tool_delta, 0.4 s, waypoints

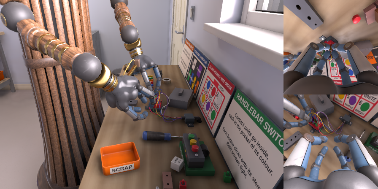R 4 370 674, 58 70 43, 2 51 -86, 36, tips 0 -28 178, 28 0 179, 0 28 178, -28 0 179. L 39 389 841, 34 89 -31, 1 32 95, 16, tips 0 18 178, 16 0 178, -3 -18 179, -17 0 179. Base. Camera 1275, -1 43 90, 100 1 0

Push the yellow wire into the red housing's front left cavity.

R500499500500500500501t500499500i500500500m499501500r499501500 L511510469499500500502t500501500i502500500m503499500r498500500
